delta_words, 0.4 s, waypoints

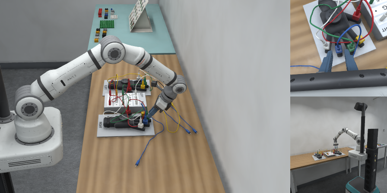R 38 960 1461, -56 82 13, 24 0 97, 28. Base. Camera 1051, 1 51 86, 100 -1 0

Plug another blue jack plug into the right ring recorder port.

R right 48 up 76 near 24 tipnear 8 cw 7 tipright 4
